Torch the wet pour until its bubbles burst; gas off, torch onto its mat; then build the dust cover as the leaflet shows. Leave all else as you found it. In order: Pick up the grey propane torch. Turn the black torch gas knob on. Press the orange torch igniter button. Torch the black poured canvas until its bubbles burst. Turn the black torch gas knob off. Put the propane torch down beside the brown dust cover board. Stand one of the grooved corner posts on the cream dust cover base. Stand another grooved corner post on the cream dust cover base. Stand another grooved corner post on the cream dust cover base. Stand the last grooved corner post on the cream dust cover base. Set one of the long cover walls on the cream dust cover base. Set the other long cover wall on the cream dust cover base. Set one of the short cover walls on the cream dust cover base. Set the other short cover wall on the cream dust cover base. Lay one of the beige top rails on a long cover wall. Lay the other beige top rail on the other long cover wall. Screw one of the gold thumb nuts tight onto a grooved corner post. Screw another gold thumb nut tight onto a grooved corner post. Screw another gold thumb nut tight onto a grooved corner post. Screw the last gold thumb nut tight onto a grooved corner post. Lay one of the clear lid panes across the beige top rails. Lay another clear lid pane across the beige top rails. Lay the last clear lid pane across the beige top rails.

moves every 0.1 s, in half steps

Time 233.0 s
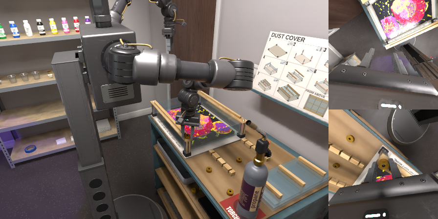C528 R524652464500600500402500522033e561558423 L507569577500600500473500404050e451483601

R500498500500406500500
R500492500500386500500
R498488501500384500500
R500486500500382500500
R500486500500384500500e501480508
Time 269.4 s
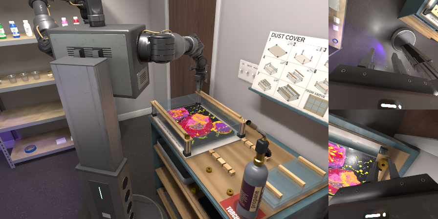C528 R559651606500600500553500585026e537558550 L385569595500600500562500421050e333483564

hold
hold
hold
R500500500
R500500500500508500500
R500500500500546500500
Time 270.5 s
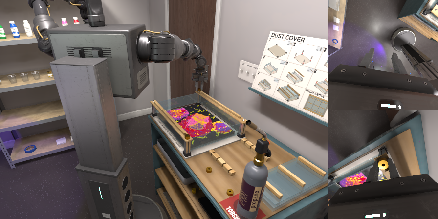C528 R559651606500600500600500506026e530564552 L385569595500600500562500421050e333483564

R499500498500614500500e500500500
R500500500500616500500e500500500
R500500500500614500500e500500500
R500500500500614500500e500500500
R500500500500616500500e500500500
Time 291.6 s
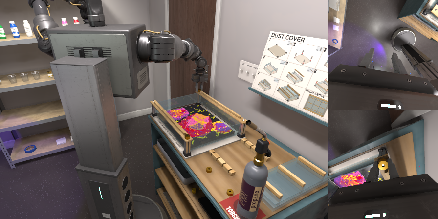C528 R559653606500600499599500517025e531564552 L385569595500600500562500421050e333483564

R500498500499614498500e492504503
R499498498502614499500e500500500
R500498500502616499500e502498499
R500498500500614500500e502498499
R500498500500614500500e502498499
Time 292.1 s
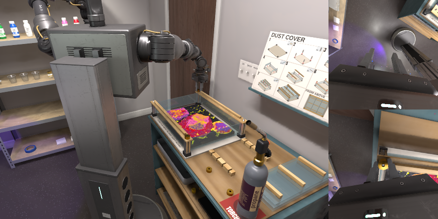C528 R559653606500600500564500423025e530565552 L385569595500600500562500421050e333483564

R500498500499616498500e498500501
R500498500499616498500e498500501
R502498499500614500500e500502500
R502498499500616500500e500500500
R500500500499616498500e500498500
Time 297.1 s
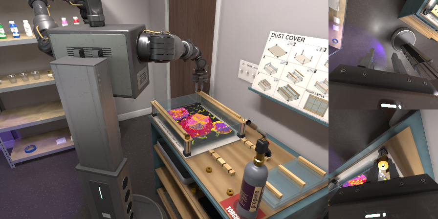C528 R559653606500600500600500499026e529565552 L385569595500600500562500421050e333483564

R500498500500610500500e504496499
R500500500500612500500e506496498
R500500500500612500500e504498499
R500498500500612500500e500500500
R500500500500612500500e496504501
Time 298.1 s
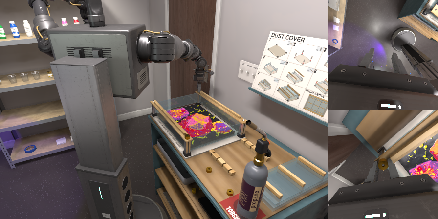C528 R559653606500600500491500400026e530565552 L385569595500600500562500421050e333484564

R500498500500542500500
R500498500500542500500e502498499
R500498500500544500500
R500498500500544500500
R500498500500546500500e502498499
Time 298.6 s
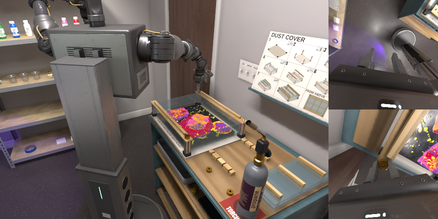C528 R559653606500600500455500411027e529566552 L385569594500600500562500421050e333483564

R499500498500546500500
R500500500500544500500
R500500500499544498500e500498500
R500500500499544498500
R500500500500544500500
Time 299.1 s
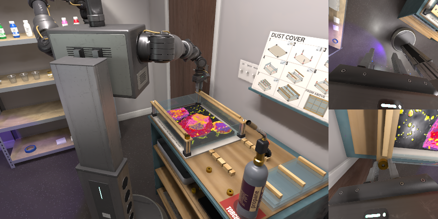C528 R559653606500600499423500436025e530565552 L385569594500600500562500421050e333483564

R500500500500542500500e500500500
R500500500500540500500e508492499
R500500500500544500500
R501500497500548500500
R499500498502548499500e503500501
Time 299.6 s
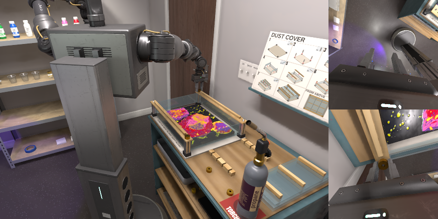C528 R559653606500600499405500467027e529565552 L385569595500600500562500421050e333483564

R500500500502546499500
R500500500500546500500
R500500500500546500500e500500500
R500500500500544500500
R500500500500542500500
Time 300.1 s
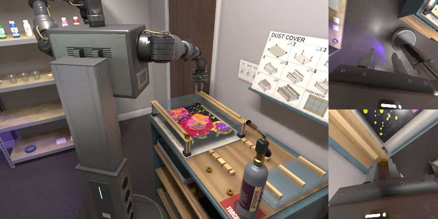C528 R559653606500600500400500507026e530565552 L385569595500600500562500421050e333484564

R500500500500542500500e500500500
R500500500500542500500e508492499
R500498500500542500500
R501498497500544500500
R499500498500530500500
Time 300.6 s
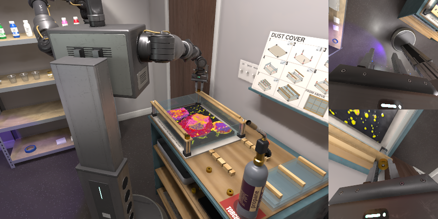C528 R559653606500600500409500541026e529565552 L385569595500600500562500421050e333483564

hold
R500500500
hold
hold
R500500500500516500500e506496498
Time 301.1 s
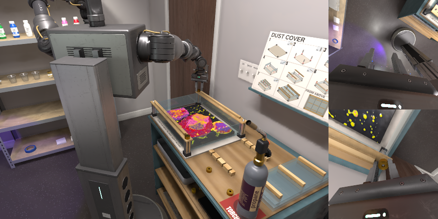C528 R559653606500600500410500543026e529566552 L385569594500600500562500421050e333483564

R500500500500528500500
R500500500500524500500e506496498
hold
hold
hold
R499498498500502500510
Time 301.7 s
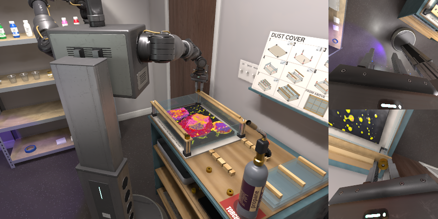C528 R559653606500600500415500553026e530565552 L385569594500600500562500421050e333483564

R499498498500502500506
R500500500
hold
R500492500
R500476500
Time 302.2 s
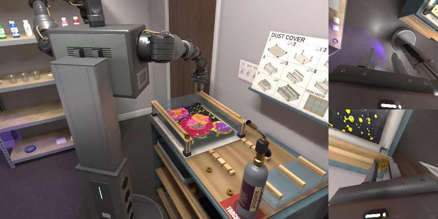C528 R559652606500600500416500554032e530564552 L385569595500600500562500421050e333483564

R500474500500478500500
R500486500500436500500
R499500498500404500500
R501510497500394500500
R500516500500394500500
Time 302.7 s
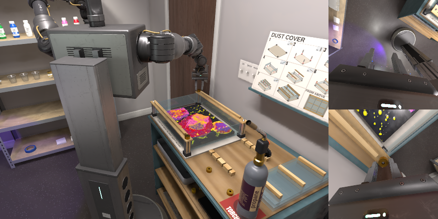C528 R559650606500600500400500497032e536558550 L385569594500600500562500421050e333483564

R500518500500394500500e500506500
R500512500500418500483e494512500
R500506500500460500500e494508502
R500502500
hold
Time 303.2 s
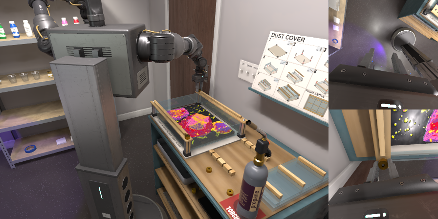C528 R559653606500600500417500444025e536559550 L385569595500600500562500421050e333483564

R500502500500508500500
R500502500500524500500
R500502500500536500500
R500502500500546500500
R500500500500486500500
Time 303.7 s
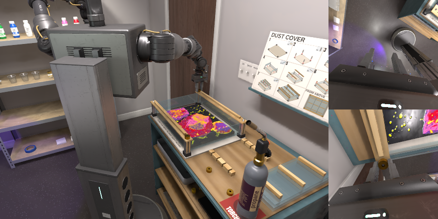C528 R559653606500600500408500462026e534561551 L385569594500600500562500421050e333483564

hold
hold
hold
hold
R500500500500510500500
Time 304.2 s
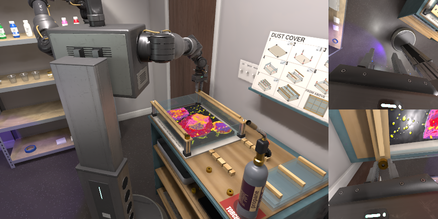C528 R559653606500600500414500449025e535560551 L385569595500600500562500421050e333483564

R500500500500516500500
R500500500500514500500
hold
hold
R502500499500506500510
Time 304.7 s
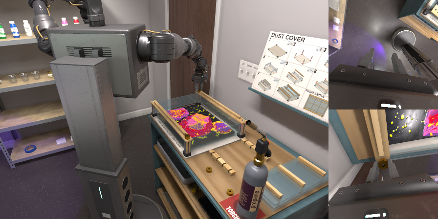C528 R559653606500600500412500453025e534561551 L385569595500600500562500421050e333483564

hold
hold
hold
hold
R497496499
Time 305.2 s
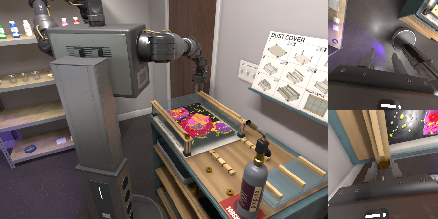C528 R559653606500600500410500455035e534561551 L385569595500600500562500421050e333483564

R497492499
R500478500
R502464499
R502456499
R499458498
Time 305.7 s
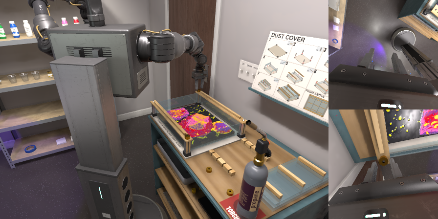C528 R559646606500600500410500456035e538555550 L385569595500600500562500421050e333483564

R499470498
R501484497
hold
hold
hold
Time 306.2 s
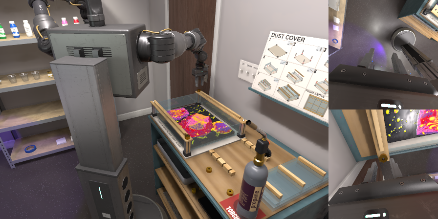C528 R559642606500600500410500456035e540551550 L385569595500600500562500421050e333483564

B500500495
B500500481
L502500499 B500500463
R506500498 B500500450
R508502497 L510498499 B500500445
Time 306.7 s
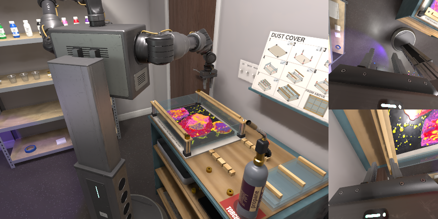C528 R575642589501600499406500467035e548551538 L400569599500600500552500415050e342483573

B500500451
B500500465
B500500484
R489494504 L486502503
R491496505
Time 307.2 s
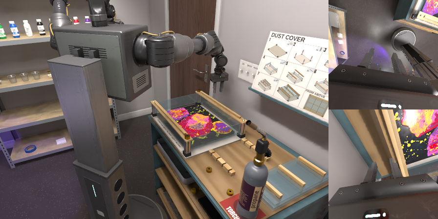C528 R585642576500600500403500475035e555551525 L412569601500600500544500410050e355483582

hold
hold
hold
hold
hold
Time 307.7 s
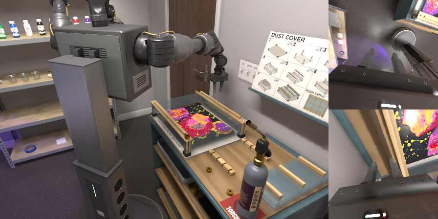C528 R585642576500600500403500475035e555551525 L413569601500600500544500410050e355483582

hold
hold
hold
R501500496
R499500485500496500500
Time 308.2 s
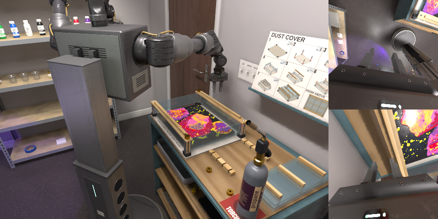C528 R585642576500600500403500474035e555551525 L412569601500600500545500410050e354483582

R492498465500490500500
R484496440500484500500
R475494409500474500500
R472492387501464502510e591478382
R467494372501458502500e580480376
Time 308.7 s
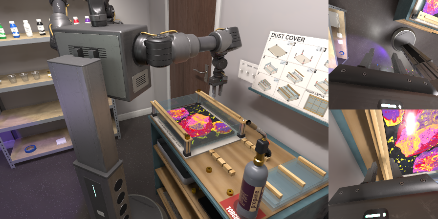C528 R579641555501600500411501453035e574544504 L412569601500600500544500410050e354483582

R464496369501454502500e562482379
R461504367498450501500
R462510369498446501500
R464514369498444501500
R464514369499442503500
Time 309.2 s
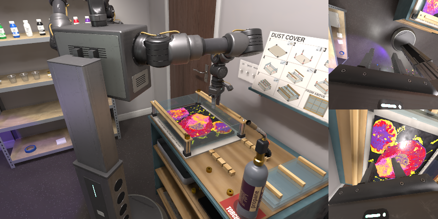C528 R570642521501600501443501418045e587542474 L412569601500600500545500410050e355483582

R465516366499442503500e516502399
R465516366498444501500e509506397
R464516369498444501500e506520386
R464514371498444501500e495528381
R464514371498444501500e490520377
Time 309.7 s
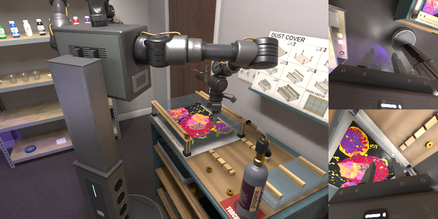C528 R561646486501600500491500400045e589546445 L412569601500600500544500410050e355483582

R464516371500444500500e478514374
R466518374500442500500e468510376
R466520374498440501500
R468530388498440501500
R472544400501438502500
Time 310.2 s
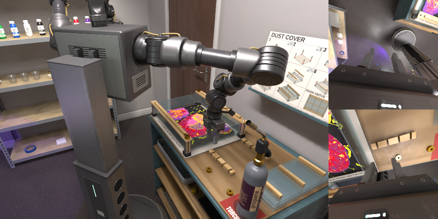C528 R552653454500600500544500410045e581547413 L412569600500600500544500410050e355483582

R477556415501436502500e480488454
R482560428500438500500e494494487
R485554444500448500500e501504504
R490542457500460500500e504508505
R494524475502474499500e502508506
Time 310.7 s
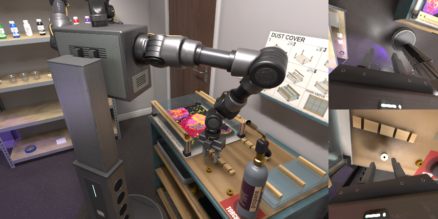C528 R548666438500600499579500439045e579547409 L412569601500600500545500410050e354483582

R496512489502488499500
hold
hold
hold
hold
hold
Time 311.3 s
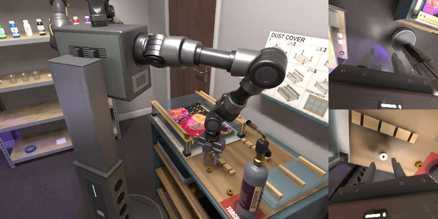C528 R548667437500600500581500441045e579547409 L412569601500600500544500410050e355483582

hold
R499506498
R499518498
R499538498
R500554500
R500556500
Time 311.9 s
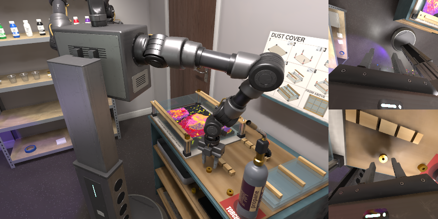C528 R548675437500600500581500441045e581553414 L412569601500600500544500410050e355483582

R500548500e502544525
R500530500
R497516499
R501504502500498500500
hold
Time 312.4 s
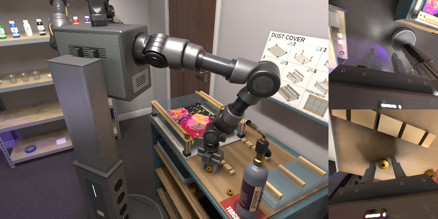C528 R548682437500600500581500441045e581560418 L412569601500600500545500410050e355483582

R500500500500500500500
R498500501500500500472
hold
R500500500
hold
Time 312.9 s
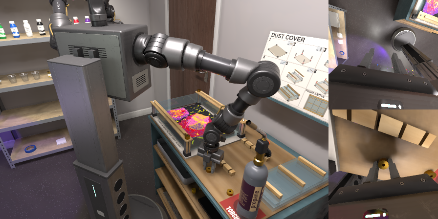C528 R548682437500600500581500442026e581560418 L412569601500600500545500410050e355483582

hold
hold
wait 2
R500498500500500500490
R501494502
R503484508
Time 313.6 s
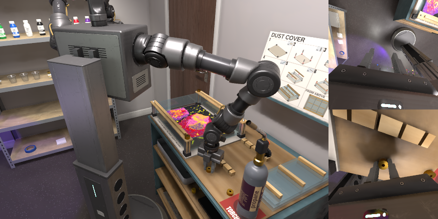C528 R548682437500600500581500442025e581559418 L412569601500600500544500410050e355483582

R508470516500498500500
R515450537500492500500
R519432557500484500500
R522424577500470500500
R521420592500456500500
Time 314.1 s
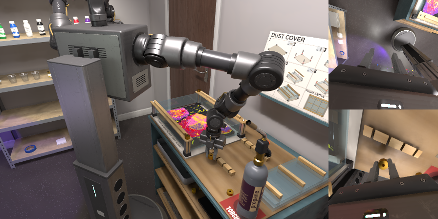C528 R552668449500600501588500452025e581551415 L412569601500600500545500410050e355483582

R519420599498446501500
R515418605498436501500
R512420604500434500500
R510424604499434498500
R502428605499436498500e525500599
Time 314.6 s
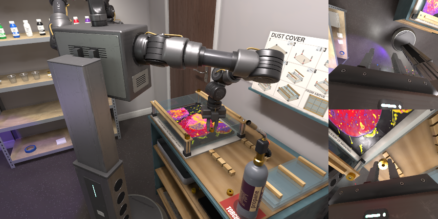C528 R556646475500600500600500505025e586552429 L412569601500600500544500410050e355483582

R488434608498442501500e524484621
R470448610498456501500e520468639
R453460611500468500500e507452658
R437470608500478500500e492442670
R430476606500482500500e474448665 Le500498500
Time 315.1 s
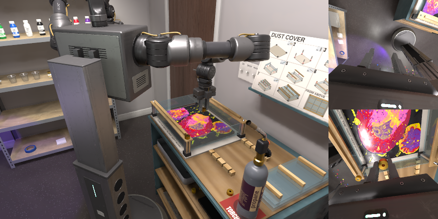C528 R547634503500600500591500542025e588543466 L412569601500600500544500410050e355483582

R427478607500484500500e457450660
R426480605500486500500e446458645
R425478608501486502500e440468628
R426480605501486502500e433482614
R426480605501484502500e428486605
